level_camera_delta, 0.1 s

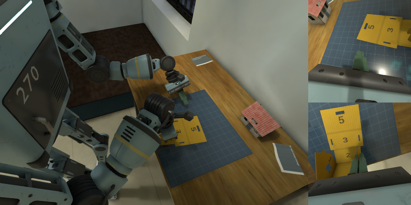R 66 587 280, 23 97 1, 24 -5 -97, 1. L 159 624 481, 46 70 -55, -89 34 -32, 0. Base. Camera 1416, 0 79 61, 100 -1 0

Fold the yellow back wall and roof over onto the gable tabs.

R515510503496500527499 L500500500 B500500500
